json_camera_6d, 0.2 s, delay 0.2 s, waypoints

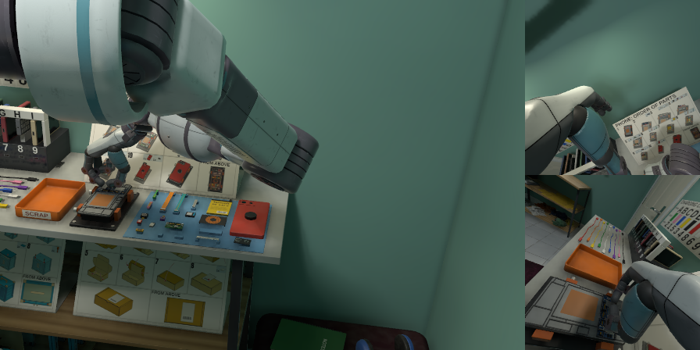R -401 28 1462, -7 91 42, -95 -19 26, 0, tips 24 45 134, 27 72 136, 9 55 82. L -356 -420 1313, -7 91 42, -2 42 -91, 119, tips 22 14 152, 30 -130 154, 6 -130 154. Camera 707, 7 -90 -42
{"right": {"position": [-0.401, 0.028, 1.462], "rotation": [-0.320, 0.376, -0.870, -0.945, -0.192, 0.264], "gripper": 0.000, "thumb": [0.024, 0.045, 0.134], "index": [0.027, 0.072, 0.136], "middle": [0.009, 0.055, 0.082]}, "left": {"position": [-0.356, -0.420, 1.313], "rotation": [0.997, 0.072, 0.009, -0.022, 0.416, -0.909], "gripper": 0.119, "thumb": [0.022, 0.014, 0.152], "index": [0.030, -0.130, 0.154], "middle": [0.006, -0.130, 0.154]}}

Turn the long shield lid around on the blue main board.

{"right": {"position": [-0.398, 0.028, 1.460], "rotation": [-0.690, 0.259, -0.676, -0.720, -0.337, 0.606], "gripper": 0.000, "thumb": [0.025, 0.050, 0.132], "index": [0.028, 0.068, 0.134], "middle": [0.009, 0.055, 0.082]}, "left": {"position": [-0.356, -0.421, 1.312], "rotation": [0.997, 0.076, 0.012, -0.021, 0.419, -0.908], "gripper": 0.119, "thumb": [0.022, 0.014, 0.152], "index": [0.030, -0.130, 0.154], "middle": [0.006, -0.130, 0.154]}}
